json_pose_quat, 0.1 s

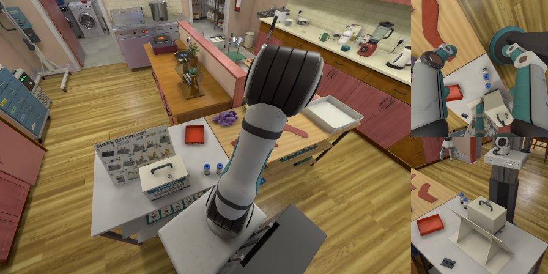R 247 -410 394, 0 0 -100, 18 98 0, 136, tips 0 -76 147, 72 -24 147, 45 62 147, -45 62 147, -72 -24 147. Base. Camera 1 137 1018, 50 -39 -77, -62 -79 0
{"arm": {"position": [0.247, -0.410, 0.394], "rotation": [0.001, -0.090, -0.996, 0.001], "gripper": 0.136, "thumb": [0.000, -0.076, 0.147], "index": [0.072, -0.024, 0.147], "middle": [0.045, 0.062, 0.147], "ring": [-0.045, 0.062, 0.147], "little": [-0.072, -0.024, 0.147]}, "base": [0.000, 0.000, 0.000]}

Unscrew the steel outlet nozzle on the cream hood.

{"arm": {"position": [0.259, -0.382, 0.387], "rotation": [0.002, -0.170, -0.985, 0.000], "gripper": 0.120, "thumb": [0.000, -0.071, 0.147], "index": [0.062, -0.021, 0.147], "middle": [0.039, 0.053, 0.147], "ring": [-0.039, 0.053, 0.147], "little": [-0.062, -0.021, 0.147]}}
